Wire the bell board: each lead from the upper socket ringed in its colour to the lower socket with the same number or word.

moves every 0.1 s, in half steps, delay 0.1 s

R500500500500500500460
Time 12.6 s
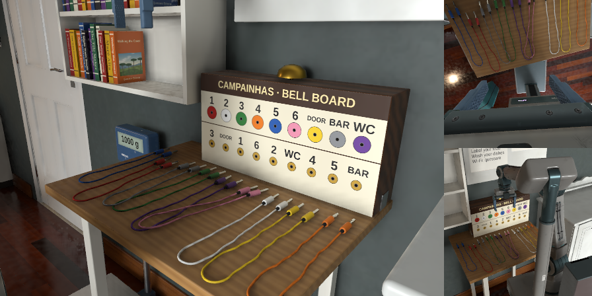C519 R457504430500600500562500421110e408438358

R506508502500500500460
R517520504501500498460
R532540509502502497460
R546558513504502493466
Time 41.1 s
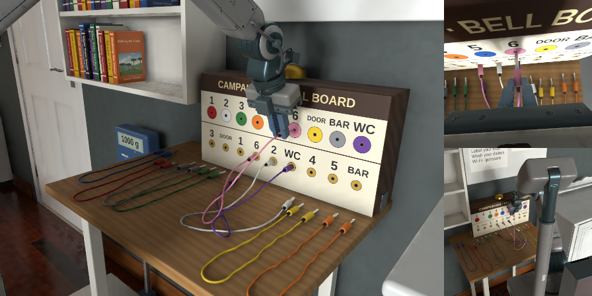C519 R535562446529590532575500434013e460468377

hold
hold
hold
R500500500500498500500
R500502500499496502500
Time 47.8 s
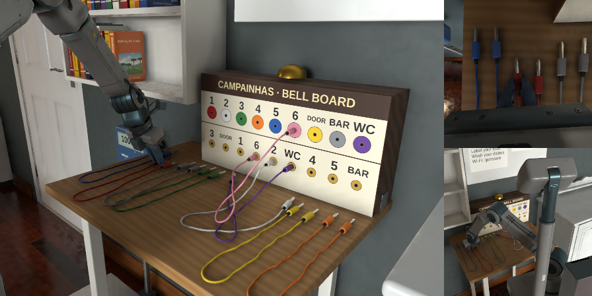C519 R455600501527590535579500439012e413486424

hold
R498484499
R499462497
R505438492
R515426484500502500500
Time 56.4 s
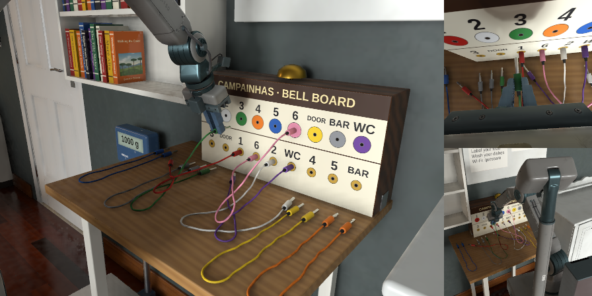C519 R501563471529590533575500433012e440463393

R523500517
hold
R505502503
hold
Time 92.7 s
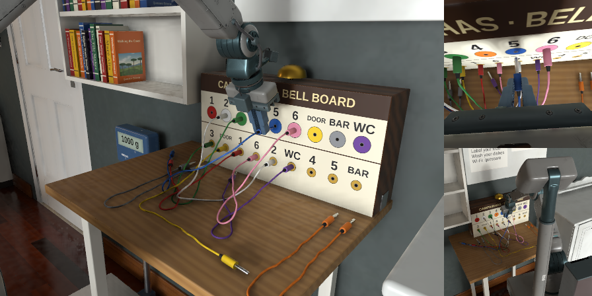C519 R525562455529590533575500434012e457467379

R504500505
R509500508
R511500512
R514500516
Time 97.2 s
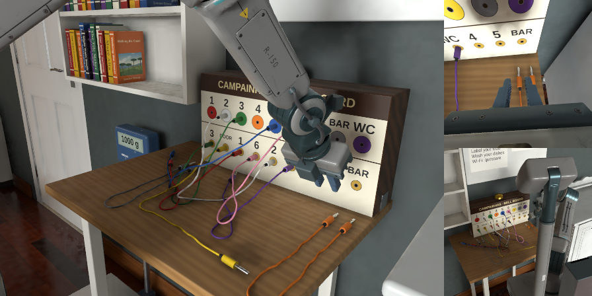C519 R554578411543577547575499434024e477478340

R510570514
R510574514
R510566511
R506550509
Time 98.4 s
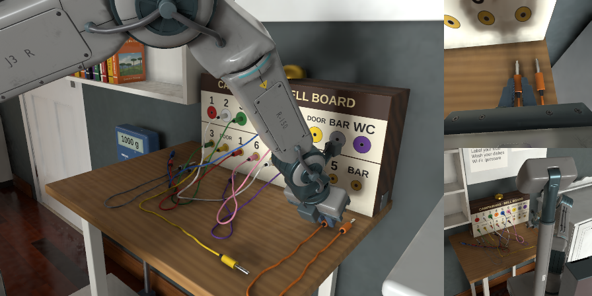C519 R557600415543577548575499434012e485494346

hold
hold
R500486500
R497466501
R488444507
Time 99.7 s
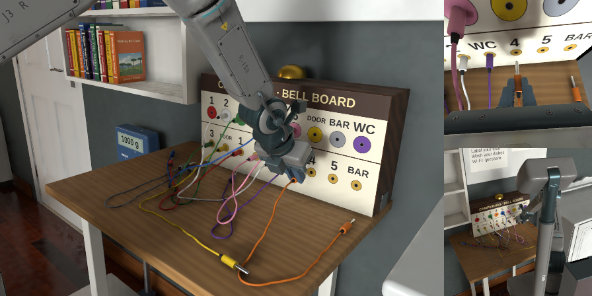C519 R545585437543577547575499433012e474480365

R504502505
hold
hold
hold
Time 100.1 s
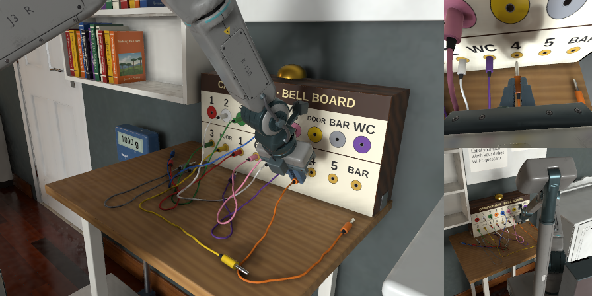C519 R546585437543577548575499433010e474480366

hold
R506500506498498503500
R512500510493498507500
R515502514494498506500
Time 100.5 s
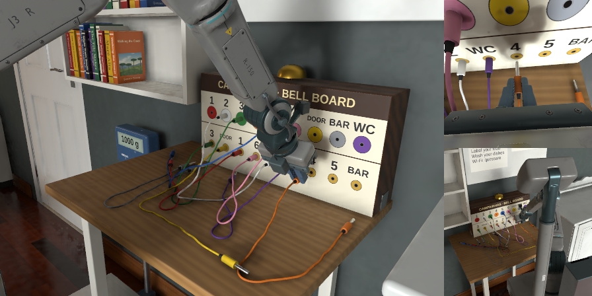C519 R547585438541579546575500434012e475482367

R514500516
R515498517
R519498519
R519502522
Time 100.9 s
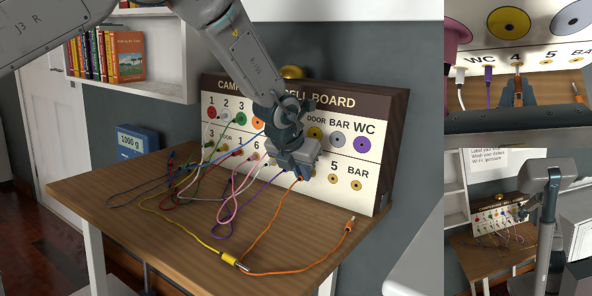C519 R550585441540580546576500435012e476484369

R519500522
R523500527
R525500528
R524500525
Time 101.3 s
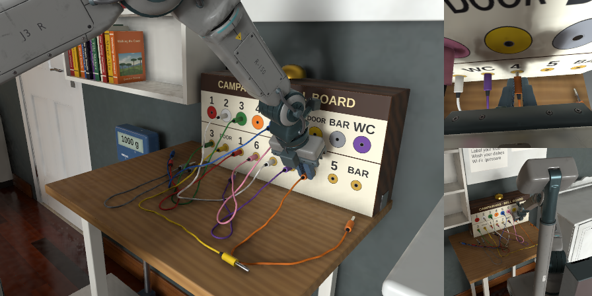C519 R553585445538581544575500434012e477488372

hold
R506500506
R499500497
R498500496
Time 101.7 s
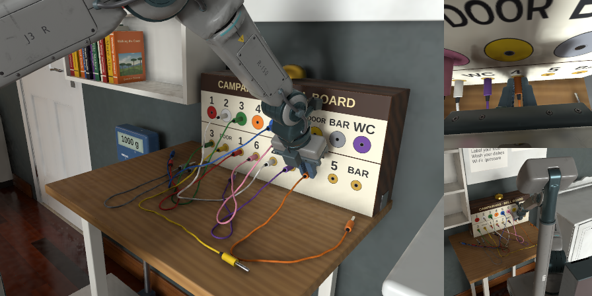C519 R553585445539580545576500434012e477488372

R497500498
hold
hold
R497500498501500498512
hold
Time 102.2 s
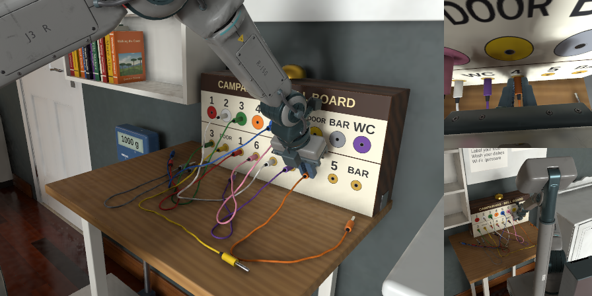C519 R553585445540580545575500434012e477488372

hold
R500500500500498500500
R495492497
R489478488
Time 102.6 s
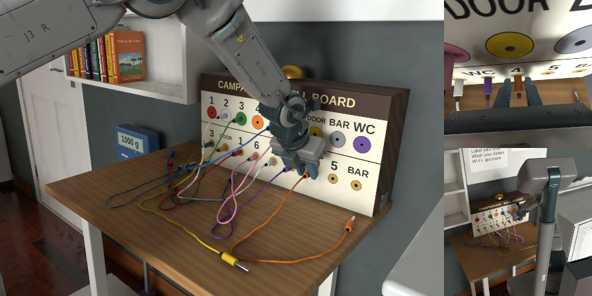C519 R553585445540580546576500435024e477487371

R479458477
R468444468
R465430466
R465420473500498500500
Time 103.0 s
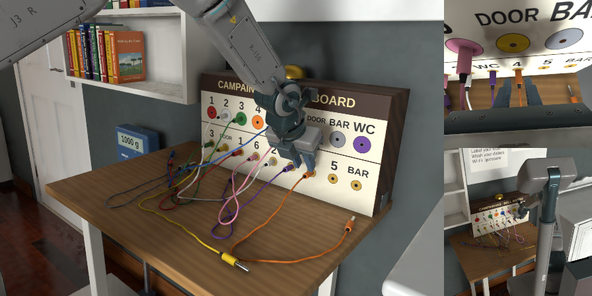C519 R547575439540579546576500435024e471475365

R466414490499494502500
R464410515497490501500
R454428539497488501500
R433462559497484501500
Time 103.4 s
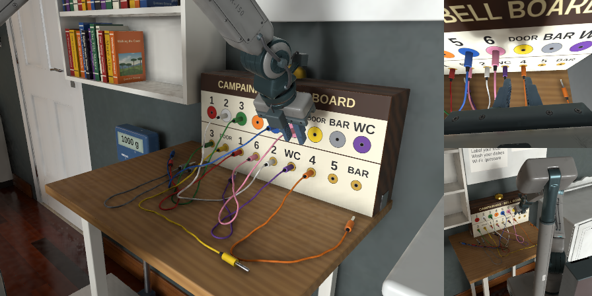C519 R539557439538580547579499439024e462464362

R422488569496482502500
R420498572498482503500
R418502573499482502500
R418502573497480501500
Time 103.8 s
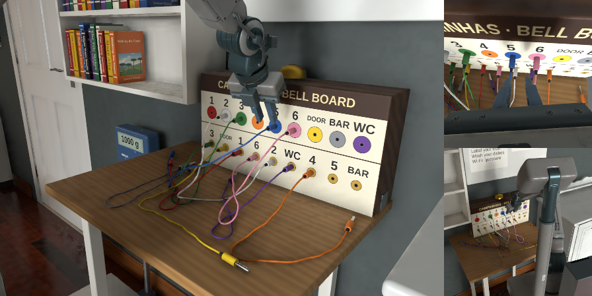C519 R523554454530581550586499449024e457461369

R418502573497478501500
R419502571496478502500
R419502571496480502500
R419502571497480501500
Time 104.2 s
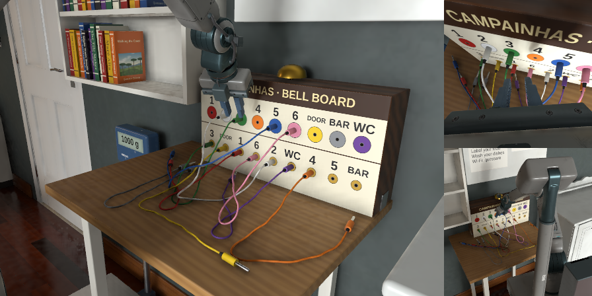C519 R507554468522583552593499462024e454462375

R419504571497478501500
R417508570498478503500
R421518568498480503500
R425534566497482501500
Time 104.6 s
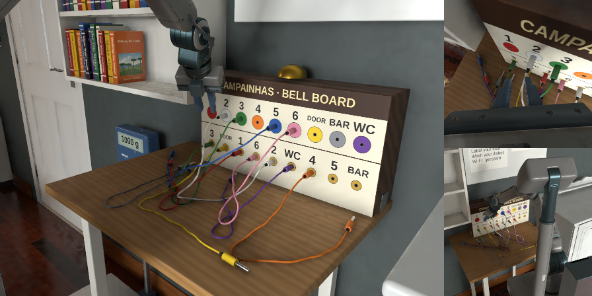C519 R487556486512584553598500479024e450465386

R428550563497482501500
R431560560499482502500
R436560556499486502500
R438556553497488501500
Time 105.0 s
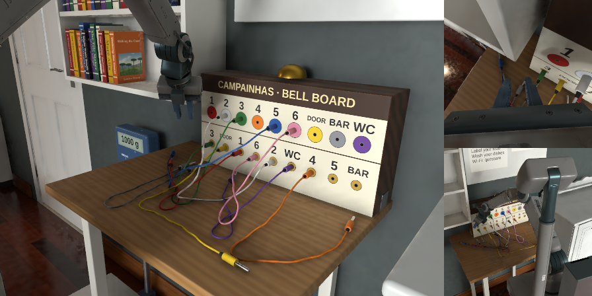C519 R471567500504585552600500493024e449474398

R448546545498490499500
R463534531500494500500
R480518516
R494508506
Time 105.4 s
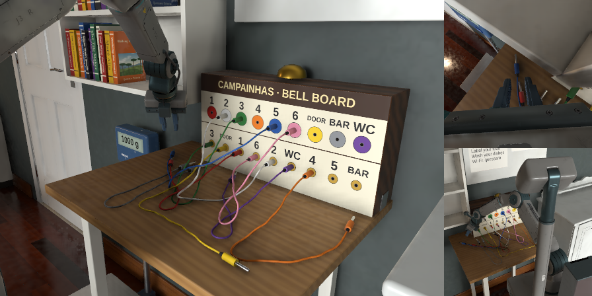C519 R461576508500586551600500499024e446480406

R499500502
hold
hold
hold
R498514503
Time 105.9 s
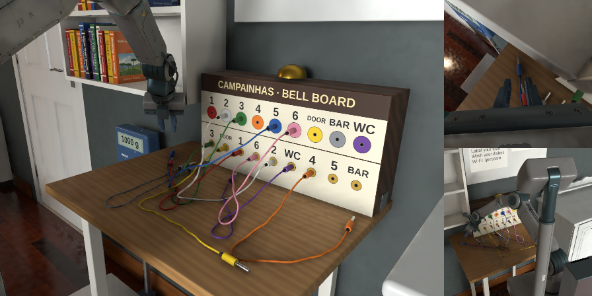C519 R461576509501586551600500498024e446480406

R496530507500498500500
R496548514
R500556519
R505560522
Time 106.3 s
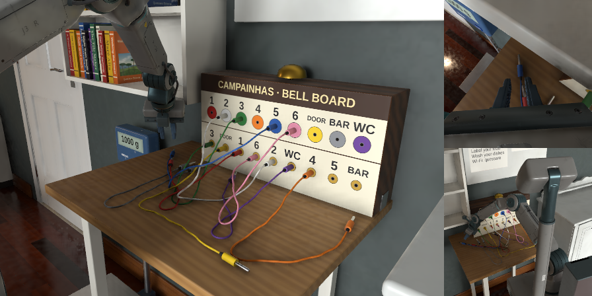C519 R460586512500586551600500499024e447487410

R507554526
R507548523
R504540519
R502532515
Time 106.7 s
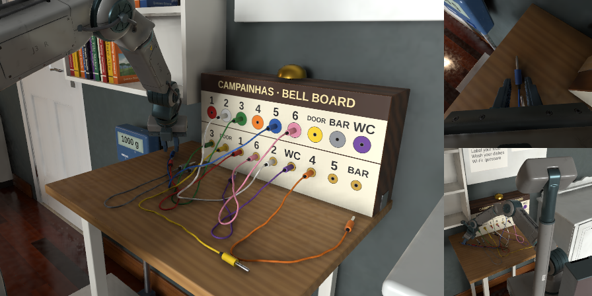C519 R462596516500586551600500499024e447495415

R500524514
R499512509
R499504502
hold
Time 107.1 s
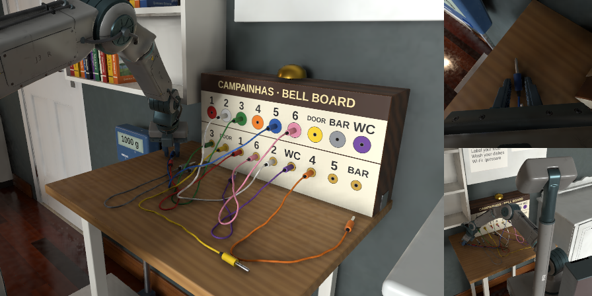C519 R462600519500586551600500499024e447501417

R501500498500498500476
hold
hold
hold
hold
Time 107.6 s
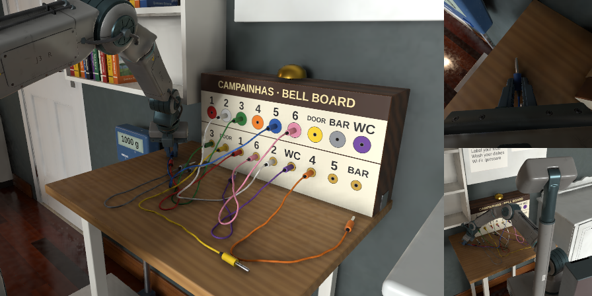C519 R462600519500586551600500500012e447501417

hold
R497482493
R491464485
R480448473501502498500
R476440463
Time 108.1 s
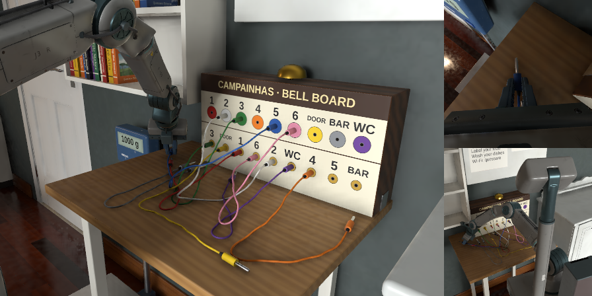C519 R460595516500586552600500500012e446493415

R503430454500504500500
R541424448499508502500
R559422445499512502500
R562422445499514502500
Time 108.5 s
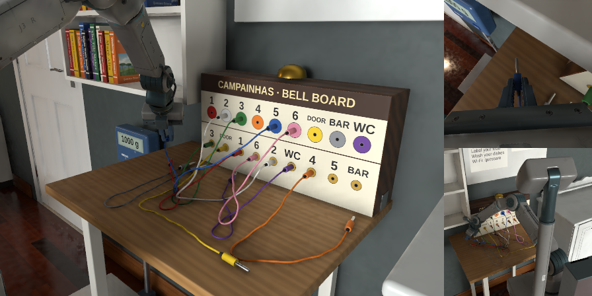C519 R462581507502586552600500496012e446481407

R561422446500514500500
R562422444500516500500
R563424443498516499500
R564430441498518499500
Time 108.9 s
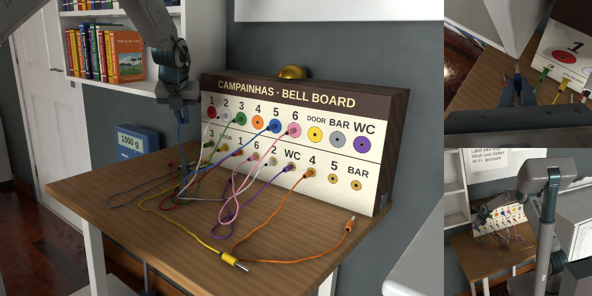C519 R477562494509586551599500484012e447467391

R571452434499518502500e511470445
R577474428499518502500e519480448
R585490424500520500500
R582496424500520500500
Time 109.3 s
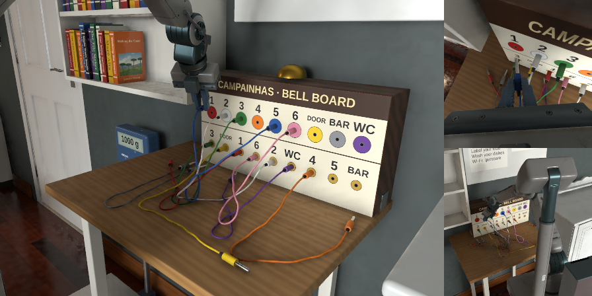C519 R493553479515586549595500470012e450461381

R582500424500518500500
R585500424500520500500
R586502422500520500500
R583500422498518499500
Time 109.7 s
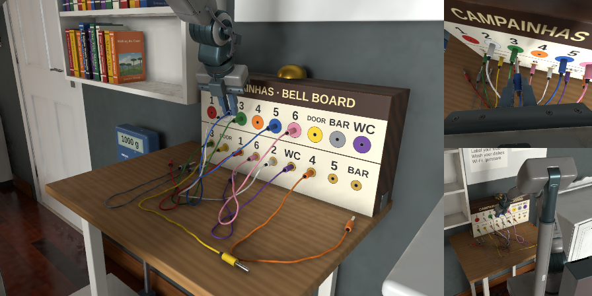C519 R509553464521586547591500458012e453460374

R583500422498518499500
R583500422500518500500
R583504422500518500500
R580512423501516498500
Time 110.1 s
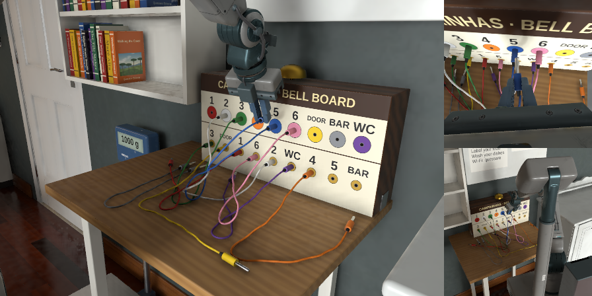C519 R529553445528586542583500444012e459462365

R570540435501514498500
R559568445500512500500
R551588454498512499500
R545594460498510499500
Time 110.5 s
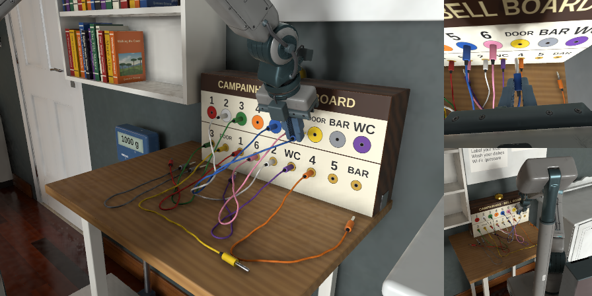C519 R544564431533586539577500436012e467470362

R541592469
R542582479
R536558499
R526534515
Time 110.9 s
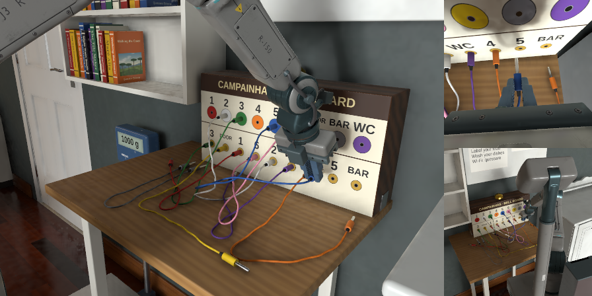C519 R553583425534586538575499434012e477482362

R512514515
hold
hold
hold
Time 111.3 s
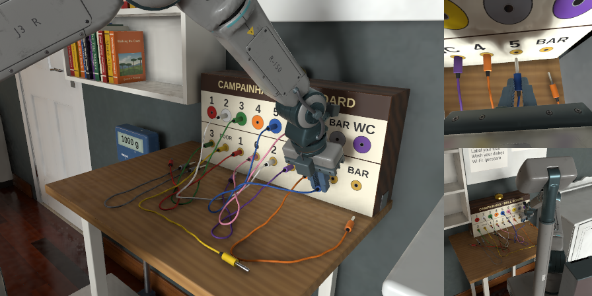C519 R556586428534586538575499434012e478485364

R505498503
R509496508
R511498512
R512500515
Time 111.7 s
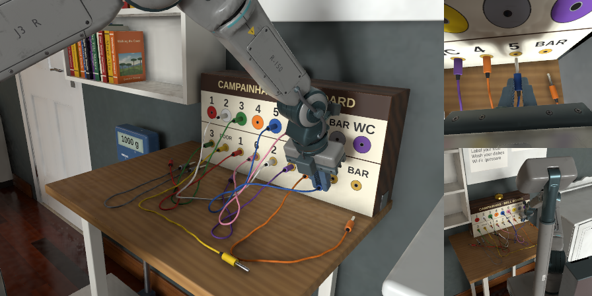C519 R557585429534586538575499434012e478486364

R515500517
R516500520
R518500521
R521500523
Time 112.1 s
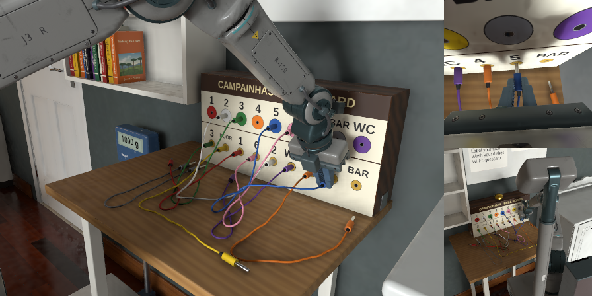C519 R560585432534586538575499434012e479490368

R523500524
R525502528
R519502522
R513500513
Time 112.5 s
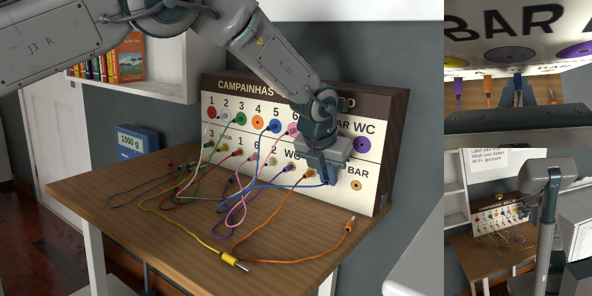C519 R563585435533587537575500434012e480494370

R507500504
R501500498
R499500497
R498500499
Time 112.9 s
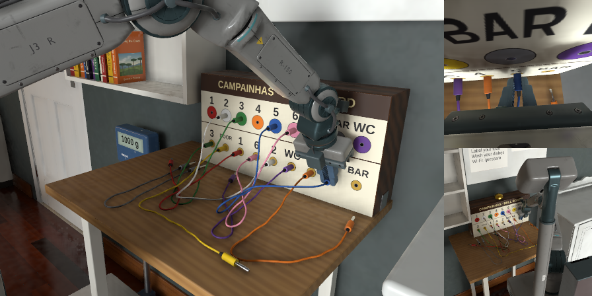C519 R563585435534586537575499434012e480492370

hold
hold
R498500499502500501512
hold
hold
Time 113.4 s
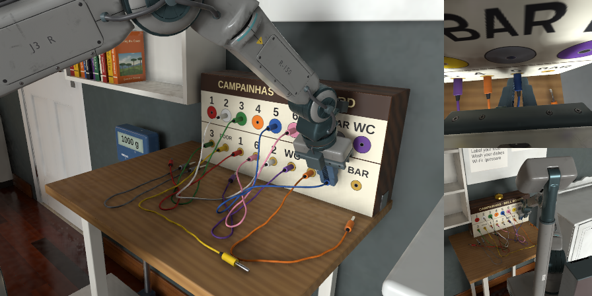C519 R563585435534586538575499434014e480492369

hold
R497490498
R489474491
R478452490
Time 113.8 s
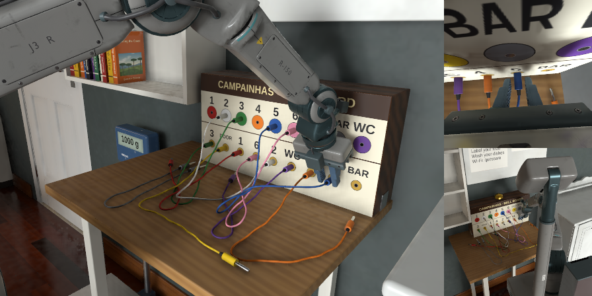C519 R562585435534586538575500434024e480492369

R463430495500496500500
R451418509501492498500
R447412523503488499500
R441416536503484499500
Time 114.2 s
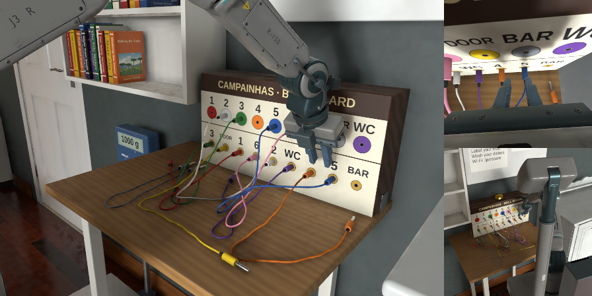C519 R553569435533585540577500437024e472476365

R434424543503482499500
R423444550503482499500
R414470557504480500500
R409490560504478500500
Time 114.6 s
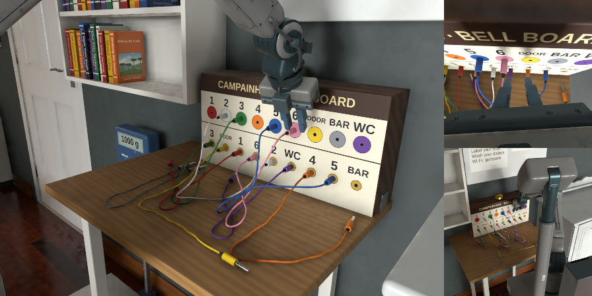C519 R538554445528584546585500447024e464466364

R409498560504476500500
R406500561506474499500
R405500563506474499500
R405502563506476499500
